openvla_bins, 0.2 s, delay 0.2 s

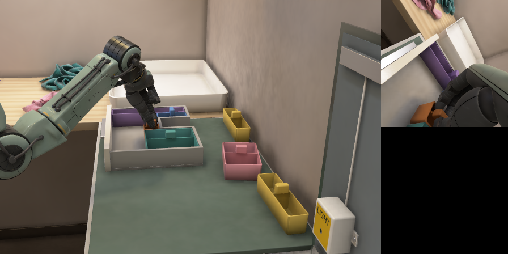R -112 -19 1264, 37 83 42, -17 -38 91, 9, tips 20 43 148, 31 70 150, 8 70 150, -13 52 67. Base. Camera 528, 1 -93 -37

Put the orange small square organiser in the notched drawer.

128 127 128 128 128 128 36 128 128 128 128 129 128 128 128 128 128 128 128 128 128 128
